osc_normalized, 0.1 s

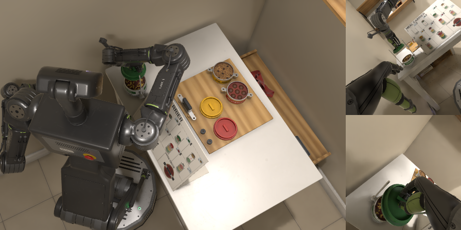R 449 -36 192, 1 0 -100, 74 -67 1, 7, tips 15 34 125, 21 57 126, 4 56 126, -12 54 122, -28 53 109. L 234 252 143, 21 -31 -93, -55 75 -37, 96, tips 15 12 123, 21 -106 124, 4 -106 125, -13 -107 122, -28 -104 102. Base. Camera -356 -372 1650, 39 6 -92, 24 -97 4

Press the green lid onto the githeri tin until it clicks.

[0.001, 0.000, -0.127, 0.000, 0.000, 0.000, 1.00, 0.000, 0.000, 0.000, 0.000, 0.000, 0.000, 0.000, 0.000, 0.000, 0.000, 0.000, 0.000, 0.000, 0.000, 0.000, 0.000, 0.000, 0.000, 0.000, 0.000, 0.000, -1.00, 0.000, 0.000, 0.000, 0.000, 0.000, 0.000, 0.000, 0.000, 0.000, 0.000, 0.000, 0.000, 0.000, 0.000, 0.000, 0.000, 0.000, 0.000]
